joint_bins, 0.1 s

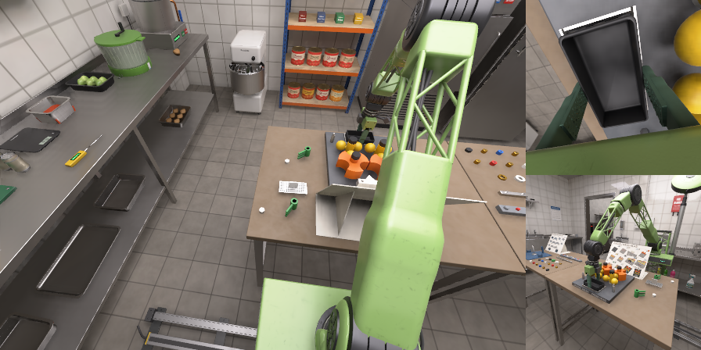R joints 11 52 90 0 38 79, 933 -171 50, 0 0 -100, -100 0 0, 70. Torso joints 715. Base. Camera 16 205 772, 64 9 -77, 13 -99 0

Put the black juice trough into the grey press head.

128 128 128 128 128 128 202 128 128 128 128
